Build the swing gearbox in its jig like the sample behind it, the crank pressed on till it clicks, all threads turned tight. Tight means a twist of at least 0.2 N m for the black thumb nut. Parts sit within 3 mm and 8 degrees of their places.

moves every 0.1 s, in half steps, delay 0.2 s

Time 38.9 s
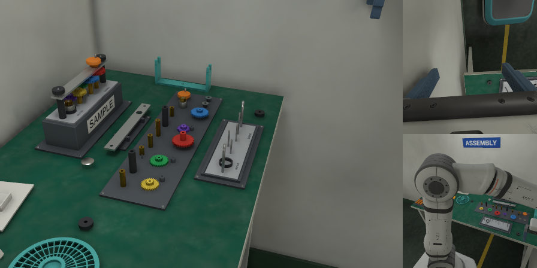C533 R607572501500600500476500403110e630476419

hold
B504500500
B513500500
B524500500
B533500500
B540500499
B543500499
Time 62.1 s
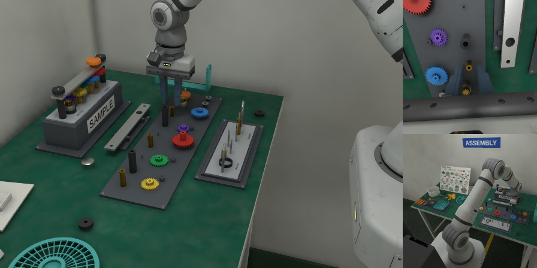C533 R487632488500600500404500527024e543511448

R503520500
R503524500
R502522499
R502516499
R500510500
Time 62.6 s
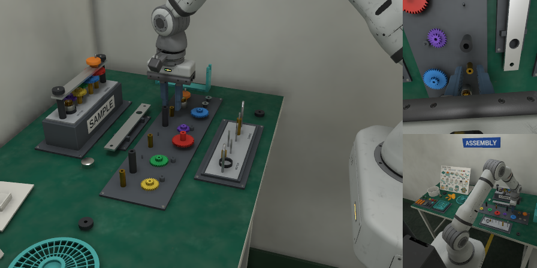C533 R487637488500600500404500527024e541514449

R500504500
hold
R500500500500500500476
hold
hold
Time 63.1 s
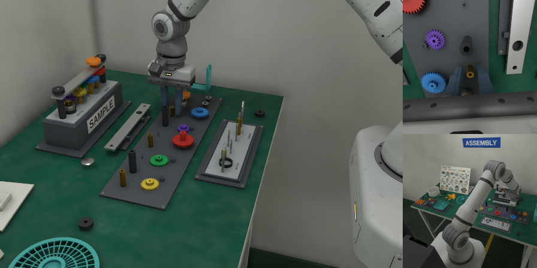C533 R487638488500600500404500527024e541514449

hold
hold
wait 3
R500482500
R505464496
R523456474
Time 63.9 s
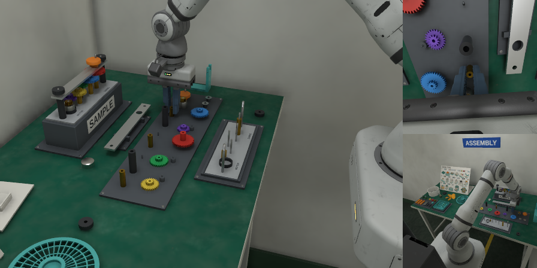C533 R487638488500600500404500527011e541514449

R542458450
R554466436
R557474431
R559480430
R560482428
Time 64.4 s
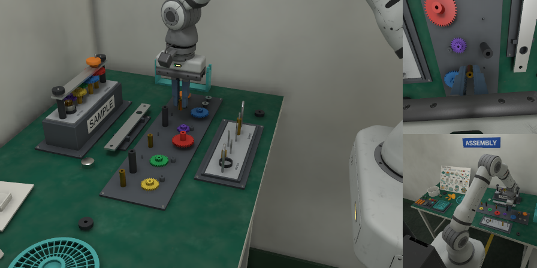C533 R496628477500600500404500527011e550500440

R560482428
R560480428
R560482428
R560484431
R553492439
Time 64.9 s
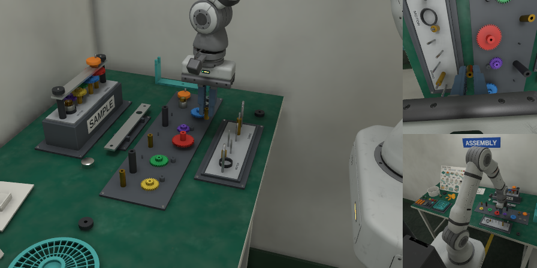C533 R514623456500600501404500527011e561488429

R542504450
R525516470
R508522491
R500516500
R500508500
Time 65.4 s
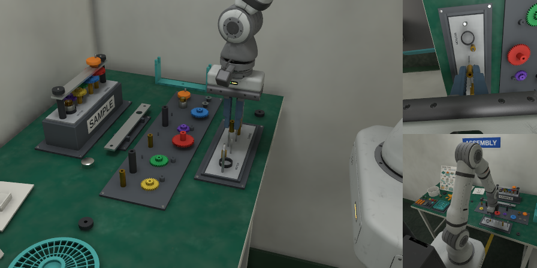C533 R523624445500600500404500527011e564485424

hold
R500500500
hold
hold
R500502500
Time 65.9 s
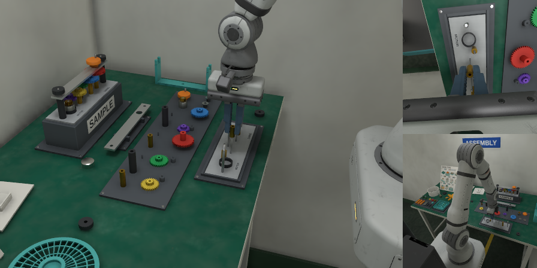C533 R523626445500600500404500527011e563486425

R500506500
R500512500
R500514500
R500510500
hold
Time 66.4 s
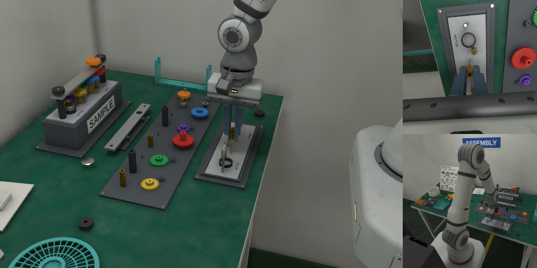C533 R523628445500600500404500527011e561487426

hold
hold
R500510500
R500520500
R500526500
R500526500
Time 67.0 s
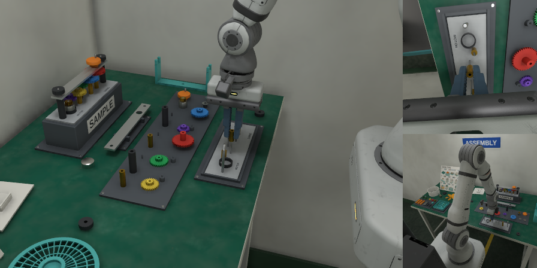C533 R523630445500600500404500527011e559489427

R503524500
R500522500
R500516500
R500510500500500500510
hold
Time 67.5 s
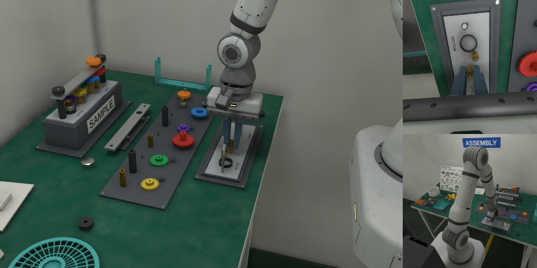C533 R523636445500600500404500527011e554492429

hold
R500500500
hold
hold
hold
R500474500
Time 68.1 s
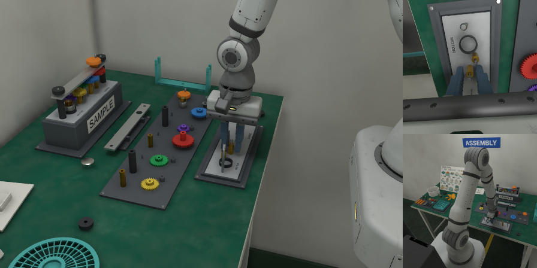C533 R523637445500600500404500527021e554493429

R496450501
R477436503
R452438508500500500503
R423460513
R406486514
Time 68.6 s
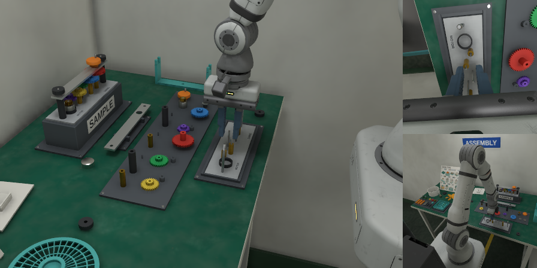C533 R516624447500600500404500527024e561487425

R396502514
R396506514
R397506516
R400508516
R415514512
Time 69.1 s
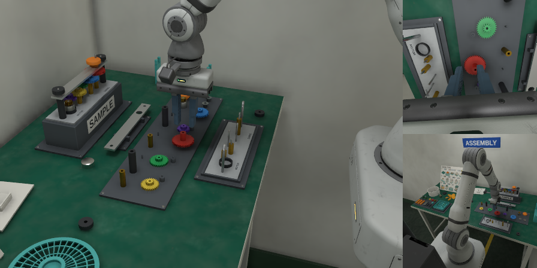C533 R491624450501600500404501527024e548496427

R435520509
R464524506
R488524502
R500516500
R503508500
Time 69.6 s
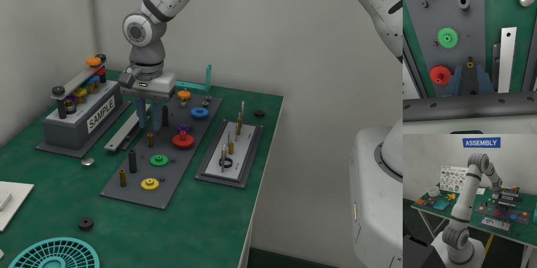C533 R477629452500600500404501527024e538505429

hold
hold
hold
R499510498
R499520498
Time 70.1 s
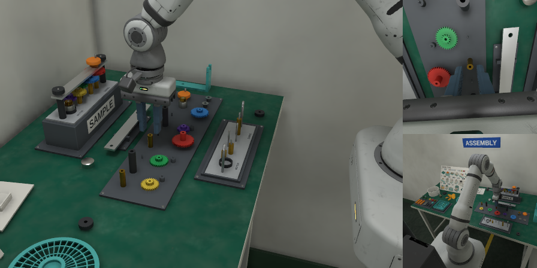C533 R477630452500600500404500527024e538506429

R499524498
R500522500
R502516499
R500510500
R500504500
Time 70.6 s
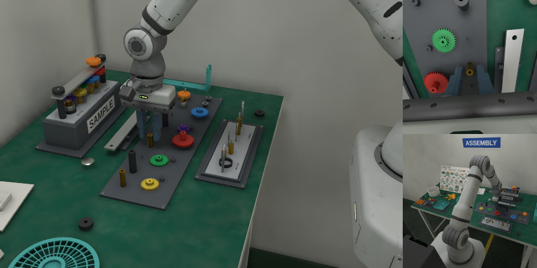C533 R477636452500600500404500527024e535509430

hold
R502500499500500500476
hold
hold
hold
hold
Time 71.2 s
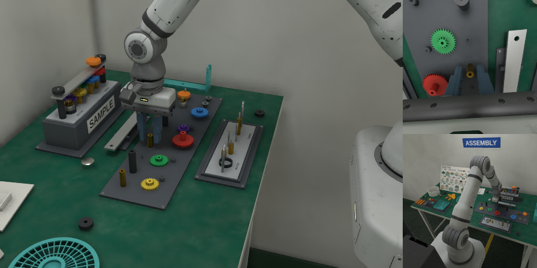C533 R477637452500600500404500527018e535509430

hold
hold
hold
R500482500
R506464501
R531454501
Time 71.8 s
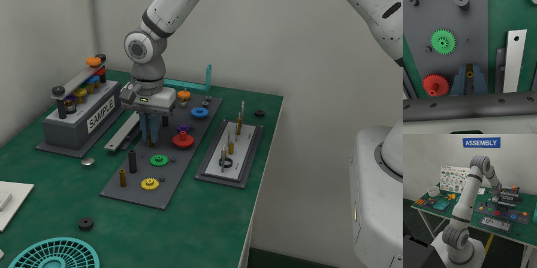C533 R477635452500600500404500527011e535508429

R562454501
R582460500
R590466500
R592472500
R592474500
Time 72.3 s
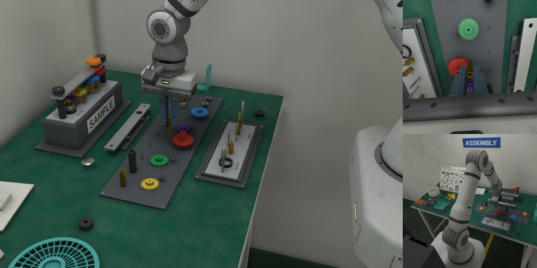C533 R493624452500600500404500527011e549496428

R592476500
R590478500
R581486502
R567498500
R538512500
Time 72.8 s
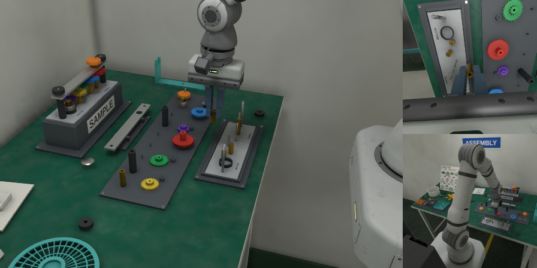C533 R519619452500600500404500527011e565485426

R513520500
R500518500
hold
hold
R500500500
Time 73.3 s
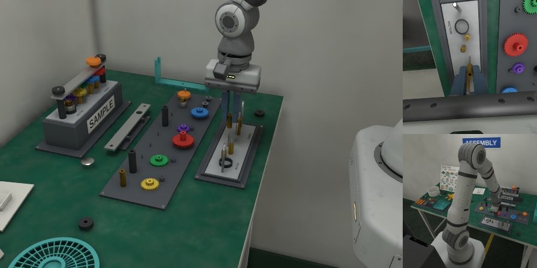C533 R522622452500600500404500527011e565486427

hold
hold
R500502500
R500506500
R500510500
R500514500
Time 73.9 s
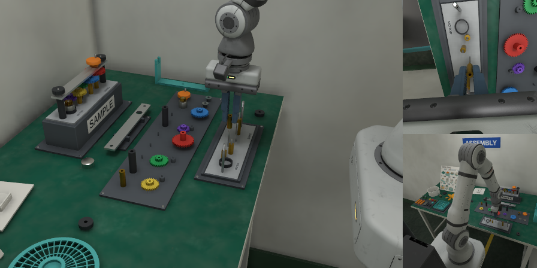C533 R522623452500600500404500527011e564486427

hold
hold
hold
hold
R500500500
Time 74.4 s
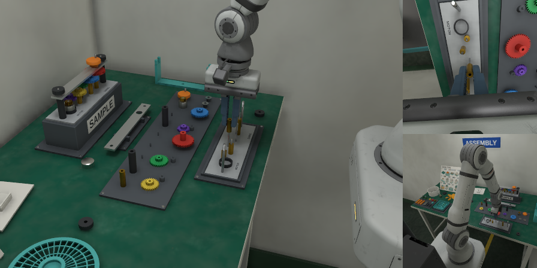C533 R522625452500600500404500527011e563487428

R500506500
R502518499
R500528500
R500532500
R500532500
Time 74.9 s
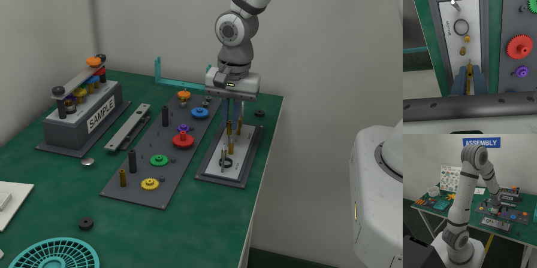C533 R522628452500600500404500527011e561489429

R501530502
R500522500
R500514500
R500506500500500500510
hold
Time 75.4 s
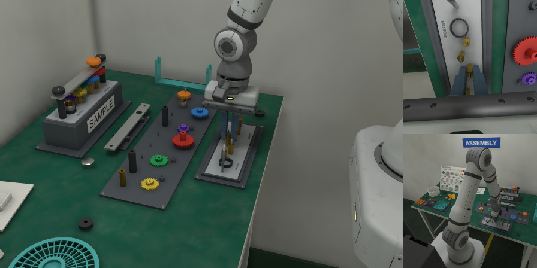C533 R522635452500600500404500527011e556493432

hold
hold
hold
hold
R502474499
R497450497
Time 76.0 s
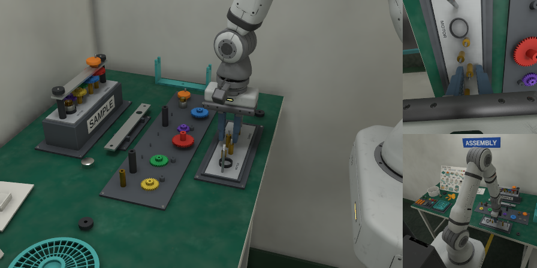C533 R522636452500600500404500527021e555493433

R477438485
R455446472500500500503
R436466459
R424486451
R419498447
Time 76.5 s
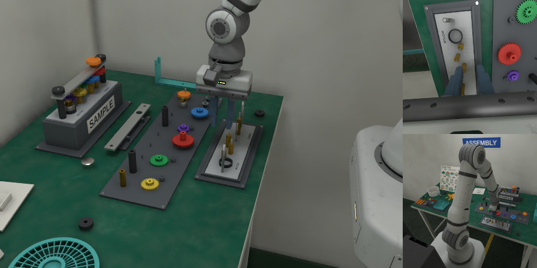C533 R512622445500600500404500527024e560487424

R418502446
R419502447
R419502447
R419502447
R419502447
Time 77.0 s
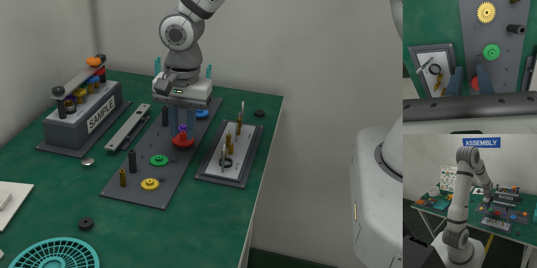C533 R492623432501600500404501527024e549493417

R419502447
R420504449
R431512456
R446518464
R469522481
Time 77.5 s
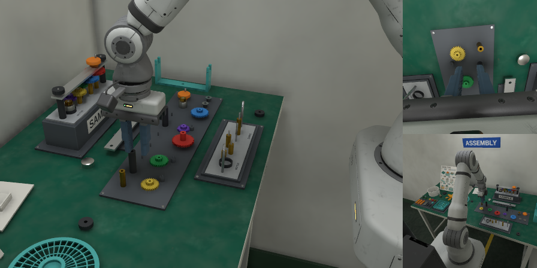C533 R469625417501600500404501527024e537502410

R491524495
R500516500
R502508499
hold
hold
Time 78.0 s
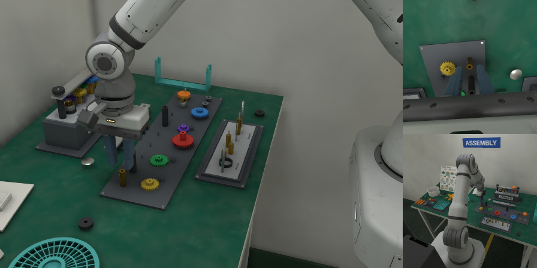C533 R466629416500600500404500527024e533506409

hold
R501510502
R500520500
R500524500
R500522500
R500516500
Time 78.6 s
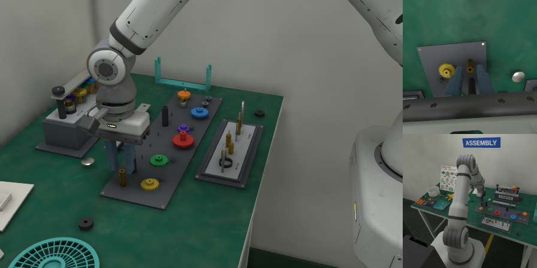C533 R466633416500600500404500527024e531508410

R500510500
R500504500
hold
R502500499500500500476
hold
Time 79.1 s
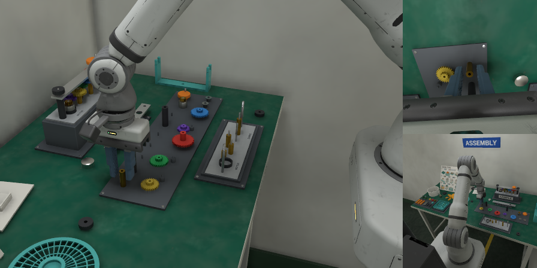C533 R466635416500600500404500527024e530509410

R500498500
hold
hold
hold
hold
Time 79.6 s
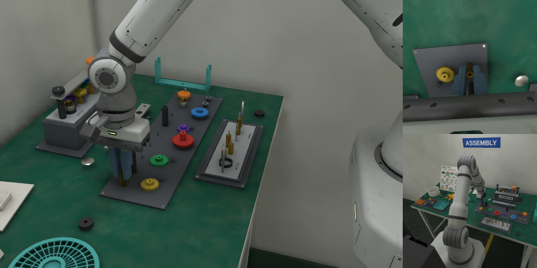C533 R467635416500600500404500527011e530509410

hold
R500482500
R504464502
R527452517
R549452535
R571460550
R585472557
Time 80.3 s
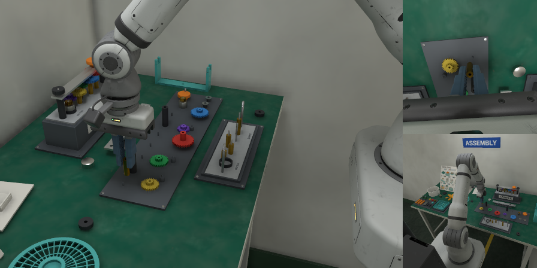C533 R474625421500600500404500527011e537502411

R590478561
R589480562
R589482562
R590482561
R590480561
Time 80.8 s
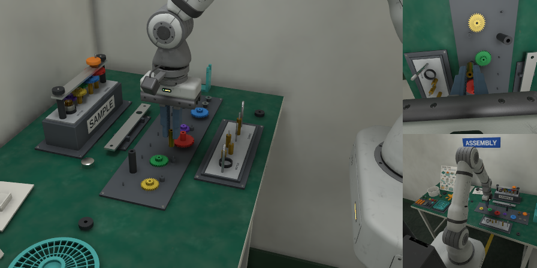C533 R495620436500600500404500527011e553491419

R589480562
R590482564
R587486561
R575494552
R555504540
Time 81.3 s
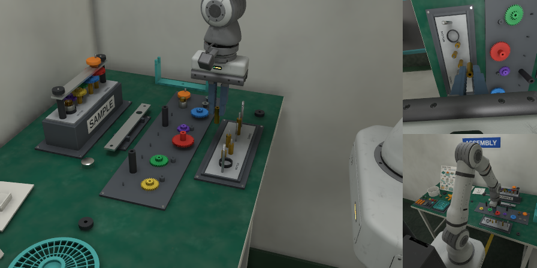C533 R521615454500600500404500527011e569483424

R530516522
R511522507
R500516500
R498508501
hold
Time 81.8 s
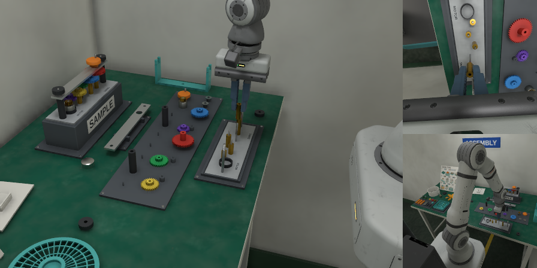C533 R527619458500600500404500527011e570484428

hold
hold
R500502500
R500506500
R500512500
R500514500
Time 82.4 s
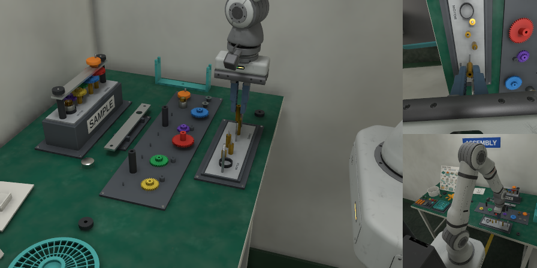C533 R527620458500600500404500527011e569484429

R502510499
hold
hold
hold
R500510500
R500524500
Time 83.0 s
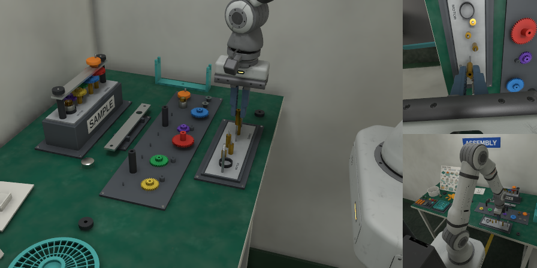C533 R527622458500600500404500527011e568485429

R500536500
R500542500
R500538500
R500530500
R502520499
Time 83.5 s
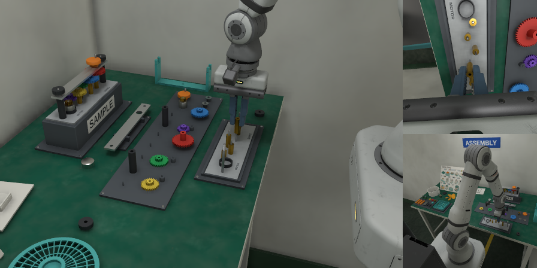C533 R527630458500600500404500527011e561490434

R500510500500500500510
hold
R500500500
hold
hold
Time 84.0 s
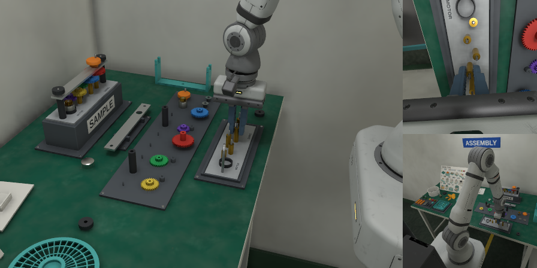C533 R527634458500600500404500527021e559492435

hold
R500474500
R497450503
R487436516
R472442535500500500515
R457466558
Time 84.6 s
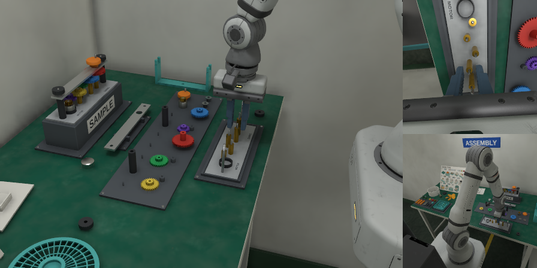C533 R527627458500600500404500527021e565487432

R445492572
R439508577
R441512576
R441512576
R441512576
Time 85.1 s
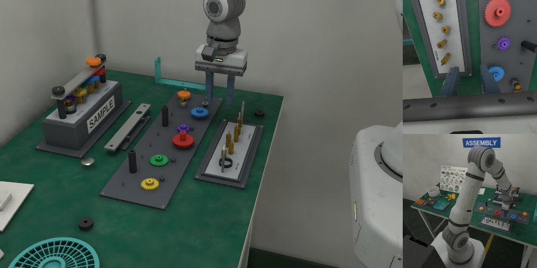C533 R513622476500600500404501527036e559493440

R441514576
R444516574
R449520564
R461524550
R479526528
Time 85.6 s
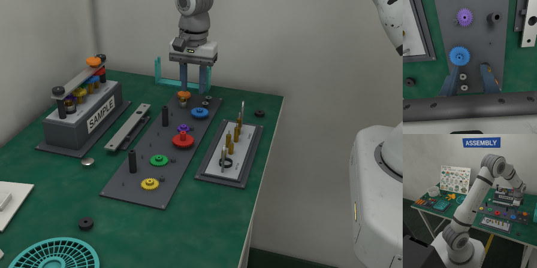C533 R498625496501600500404501527036e550507451

R493524511
R500516500
R500508500
hold
hold
